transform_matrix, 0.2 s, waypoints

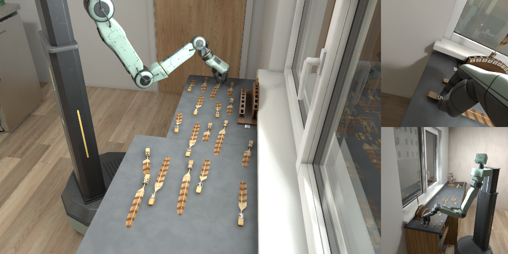R 682 -104 779, 15 14 -98, 59 -81 -2, 2, tips 19 39 148, 22 68 151, 8 52 84, -13 49 75. Base. Camera -317 -1499 1643, 41 71 -57, 87 -49 1
matrix: 0.795 0.588 0.150 0.682 0.572 -0.809 0.138 -0.104 0.203 -0.024 -0.979 0.779; gripper: 0.002; thumb: 0.019 0.039 0.148; index: 0.022 0.068 0.151; middle: 0.008 0.052 0.084; ring: -0.013 0.049 0.075
base: 0.000 0.000 0.000

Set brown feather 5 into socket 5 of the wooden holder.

matrix: 0.792 0.588 0.164 0.682 0.570 -0.809 0.145 -0.105 0.218 -0.021 -0.976 0.789; gripper: 0.000; thumb: 0.021 0.055 0.144; index: 0.024 0.052 0.145; middle: 0.008 0.052 0.080; ring: -0.013 0.049 0.072
